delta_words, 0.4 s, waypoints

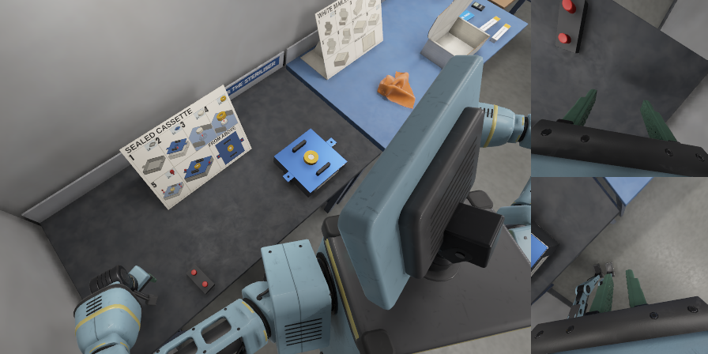R 523 929 524, 0 100 0, 98 0 20, 22. L -356 967 64, 1 100 -1, -58 0 -81, 72. Base. Camera 1089, 2 91 42, 100 -2 0

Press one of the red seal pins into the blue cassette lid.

R right 1 tipnear 1 L right 1 up 1 away 1 tipaway 0 B511440499
